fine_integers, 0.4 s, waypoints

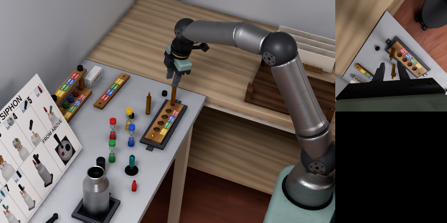R 585 -158 139, 14 -3 -99, -72 68 -12, 34. Camera 126 1301 1354, 23 -71 -67, -93 -37 8
58472,-15800,13857,-12037,27703,-1218,3448

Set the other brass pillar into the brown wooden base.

59358,-13716,14723,-20855,21524,-2674,3448
